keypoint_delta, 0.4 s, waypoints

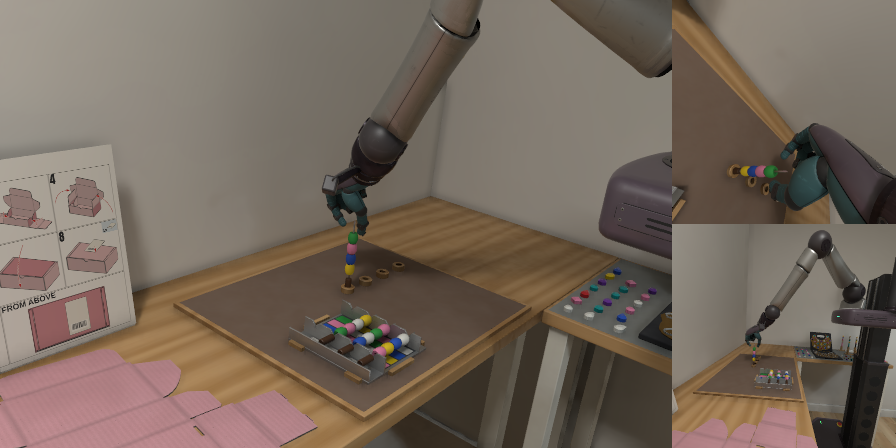R 68 444 1183, 28 92 26, -67 -1 74, 21, tips 15 22 124, 15 72 125, 6 43 74, -10 40 66, -21 39 59. Base. Camera 593, 3 35 94, 100 -9 0

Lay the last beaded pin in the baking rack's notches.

R475532471547456555550457546t500500500i500501500m500500499r500500499l501500499 B500500500
